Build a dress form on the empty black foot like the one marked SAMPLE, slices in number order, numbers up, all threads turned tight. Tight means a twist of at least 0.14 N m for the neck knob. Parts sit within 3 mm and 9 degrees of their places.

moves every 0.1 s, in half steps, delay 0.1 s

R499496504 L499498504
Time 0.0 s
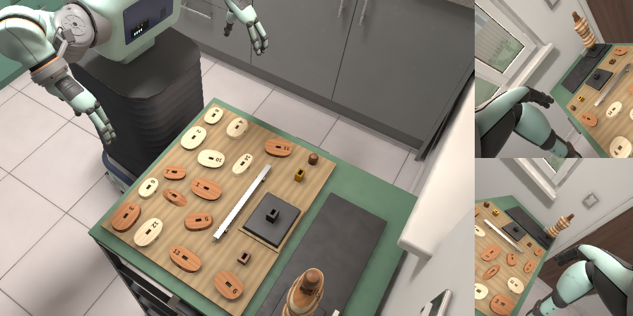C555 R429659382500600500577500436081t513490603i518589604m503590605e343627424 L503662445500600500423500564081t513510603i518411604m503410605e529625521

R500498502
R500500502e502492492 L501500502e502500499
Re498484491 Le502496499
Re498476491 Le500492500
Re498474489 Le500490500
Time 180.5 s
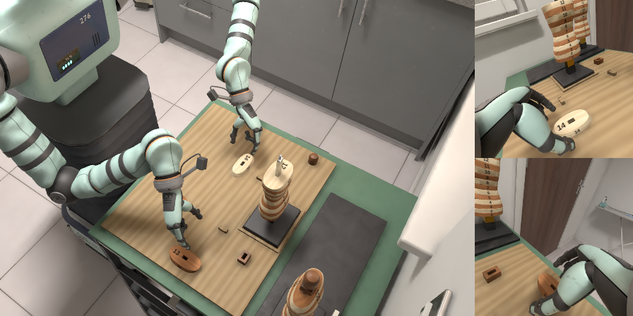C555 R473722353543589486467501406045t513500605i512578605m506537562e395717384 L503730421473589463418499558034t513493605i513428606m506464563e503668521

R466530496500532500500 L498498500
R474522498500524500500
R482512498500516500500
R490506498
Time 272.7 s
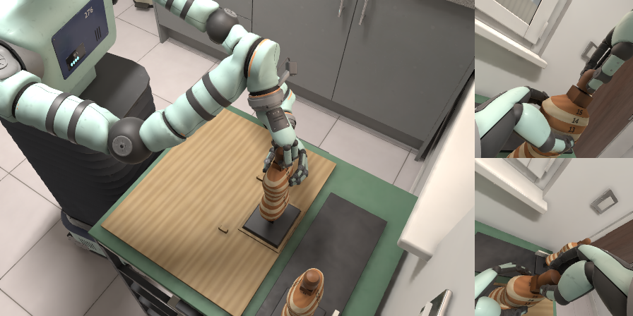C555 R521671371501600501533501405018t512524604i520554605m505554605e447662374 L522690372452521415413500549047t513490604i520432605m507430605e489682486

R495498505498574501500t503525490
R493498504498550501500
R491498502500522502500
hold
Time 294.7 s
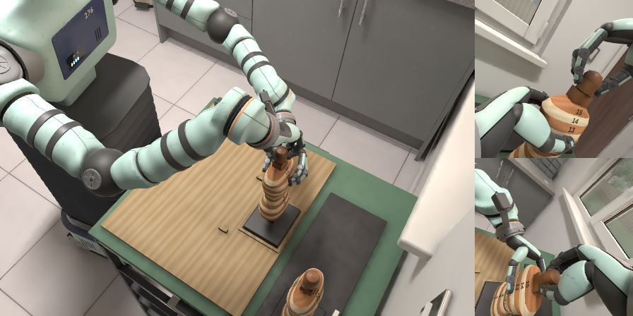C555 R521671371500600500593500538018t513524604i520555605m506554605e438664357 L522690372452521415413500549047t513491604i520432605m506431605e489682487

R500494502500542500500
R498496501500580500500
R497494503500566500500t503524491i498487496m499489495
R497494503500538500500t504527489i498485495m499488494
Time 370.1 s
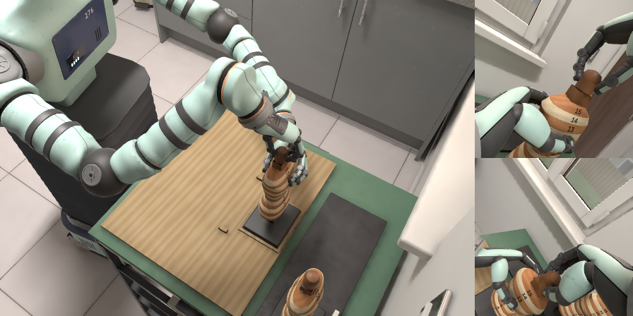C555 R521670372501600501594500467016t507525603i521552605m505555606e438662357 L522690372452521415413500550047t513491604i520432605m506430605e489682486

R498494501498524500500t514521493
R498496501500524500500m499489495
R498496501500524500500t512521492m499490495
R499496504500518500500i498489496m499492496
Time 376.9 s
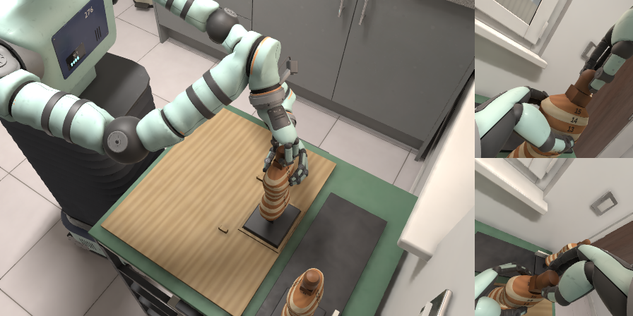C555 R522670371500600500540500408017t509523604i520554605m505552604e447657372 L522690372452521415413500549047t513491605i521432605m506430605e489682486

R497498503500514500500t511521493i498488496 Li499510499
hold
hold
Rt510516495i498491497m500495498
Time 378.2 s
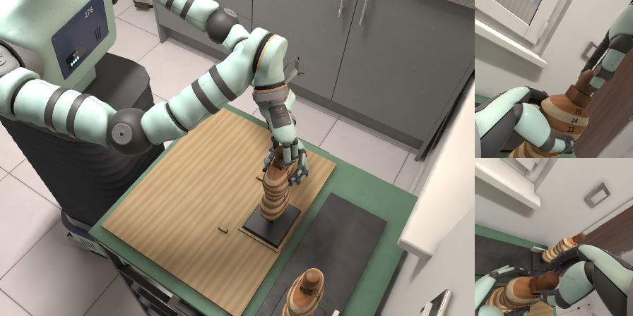C555 R522670371500600500530500405029t509518604i521560605m505559604e448656375 L522690372452521415413500549047t513491605i521432605m505430605e489682486

hold
R496498501
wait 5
R496498501
hold
hold
hold
Lt497481497i498509499m500511498
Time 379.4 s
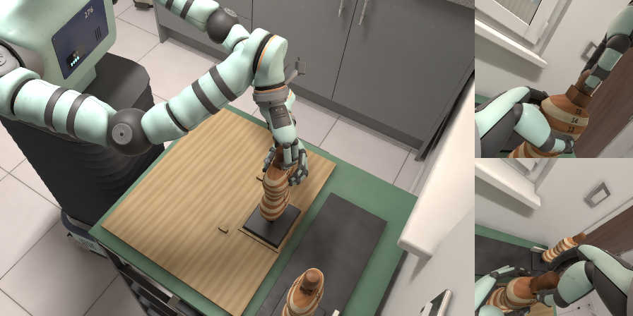C555 R522670371500600500530500405035t512515605i520563605m505563605e448656375 L522690372452521415413500549047t513491605i521432605m506430605e489682486

hold
R494496501
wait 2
L492500500
L490500500
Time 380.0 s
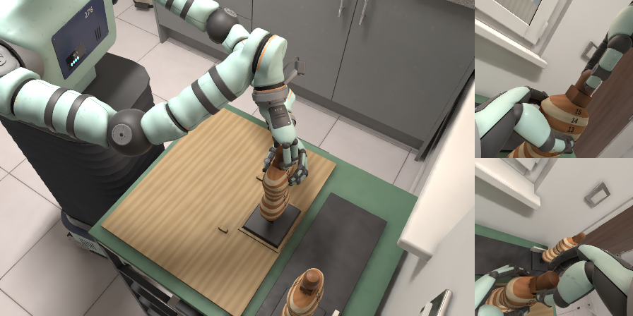C555 R522670371500600500530500405035t512515605i520563605m505563605e448656375 L522690372452521415413500549047t513491605i520432605m506430605e489682486

L492500500
L494500501
hold
hold
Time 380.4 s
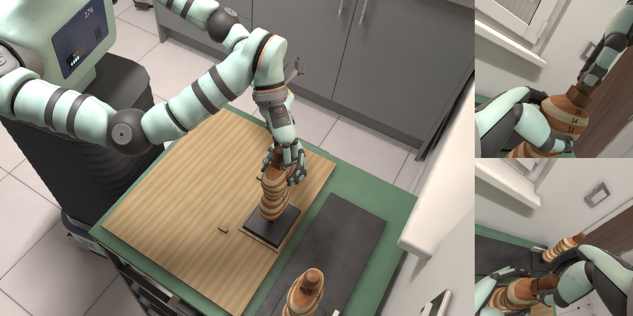C555 R522670371500600500530500405035t512515605i520563605m505563605e448656375 L521690372452521415413500549047t513491605i520432605m506430605e489682487

Lt499490499i499505500m500506499
Lt500499500i500501500m500501500
Lt500501500i500499500m500499500
Lt500501500i500498500m500498500
Lt499502500i500498500m500498500
Lt499502500i500497500m500497500
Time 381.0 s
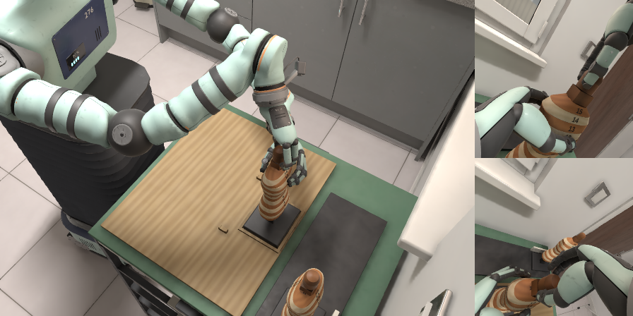C555 R522670371500600500530500405035t512515605i520563605m505563605e448656375 L521691372452521415413500549051t514493605i520430605m506428605e489682487

Lt498508500i500491500m499491500
R493498503 Lt499509500
Lt499506500m499495500
hold
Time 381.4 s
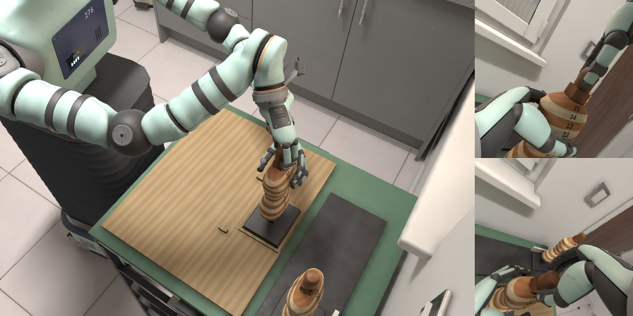C555 R522670371500600500530500405035t512515605i520563605m505563605e448657375 L521691372452521415413500549067t513501605i521422606m506420605e489682487

L496494501
hold
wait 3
L495494503
hold
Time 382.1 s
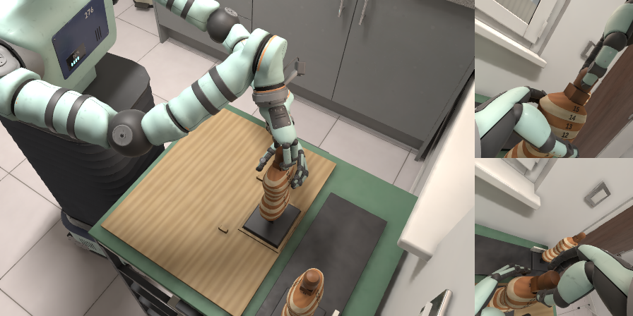C555 R522670371500600500530500405035t512515605i520563605m505563605e448657375 L521691372452521415413500549069t513501605i521421605m505420605e489682487

hold
L498496501
hold
hold
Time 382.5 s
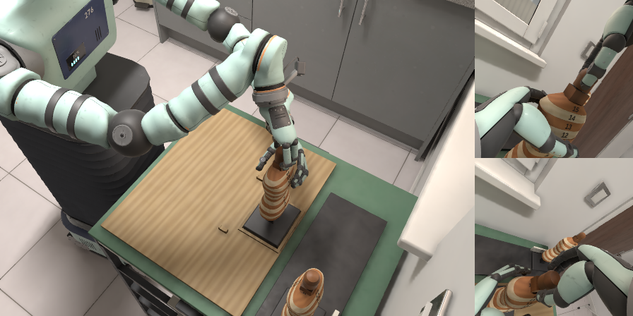C555 R522670371500600500530500405035t512515605i520563605m505563605e448657375 L521690372452521415413500549069t513501605i521421605m505420605e489681487

R493484503t500496500i500505500m500504500 L500494508t500506500i499494500m500494500
R491470502t500490500i500510500m500510500 L506492518
R481458502t500488500i500512500m500512500e497474485 L513488532m500495500
R466448504e483444451 L518484545
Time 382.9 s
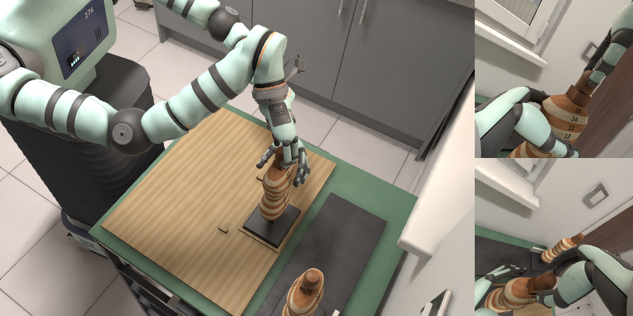C555 R521668371500600500530500405042t512512605i520567605m505566606e449655375 L522690374452521415413500549077t512506604i520416605m505416605e490681489

R439446504499498498500e462410415 L517482559
R414452500500500500500e440392406 L514480571
R402462498e432398422 L509480576
R408468499e435408446 L505482575
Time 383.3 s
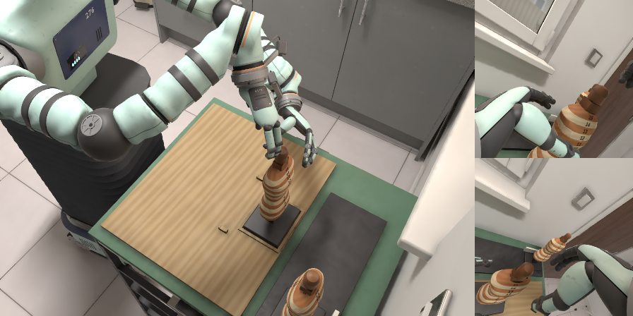C555 R510658372502600498531498405059t512503605i520575605m505575605e440637359 L527687386452521415413500549080t513507604i520415605m505414605e493681500

R430478500e450430468 L503486558
R455484500e468458486 L501490539
R480492499e485480494 L500494518
R494496501e501498502 L499496504
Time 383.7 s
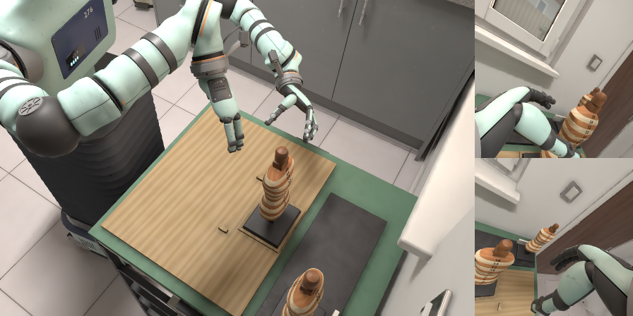C555 R495653372501600499531498405060t512503605i520575605m505575605e428621350 L528685399452521415413500549080t513507604i520415605m505414605e493681512

Re504506501
hold
hold
R496498501
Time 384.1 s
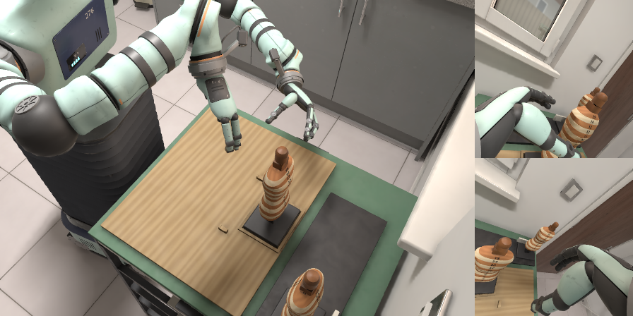C555 R494653371500600499530499405060t512503605i520575605m505575605e428620350 L528685400452521415413500549080t513507604i520415605m505414605e493681513

hold
hold
hold
hold
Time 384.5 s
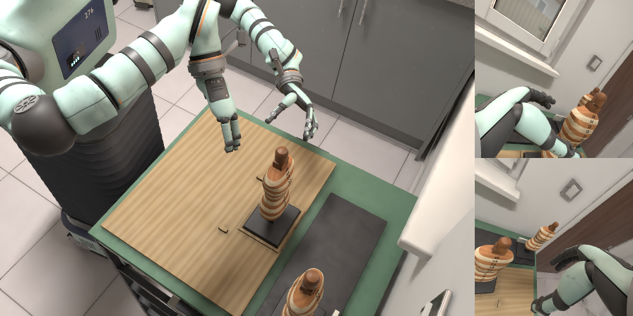C555 R494653372500600499530499405060t512503605i520575605m505575605e428620350 L528685400452521415413500549080t513507604i520415605m505414605e493681513

hold
hold
hold
hold
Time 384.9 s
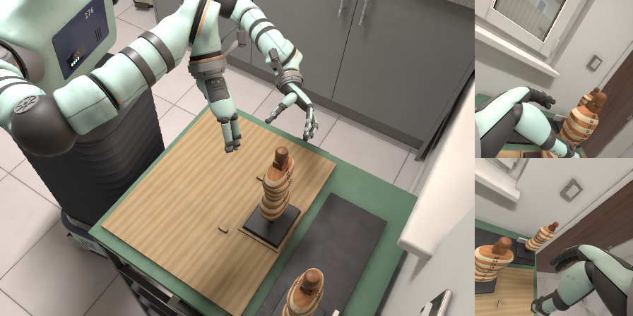C555 R494653372500600499530499405060t512503605i520575605m505575605e428620350 L528685400452521415413500549080t513507604i520415605m505414605e493681513

done
